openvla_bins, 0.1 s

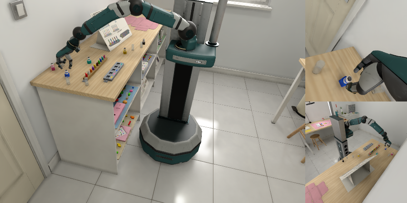R -541 -215 1280, -6 79 62, -99 4 -15, 20, tips 15 22 124, 15 72 125, 6 43 74. Base. Camera 1526, 6 -78 -62

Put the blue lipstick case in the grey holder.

128 132 131 128 128 128 55 128 128 128 128 128 128 128 128 128 128 128 128
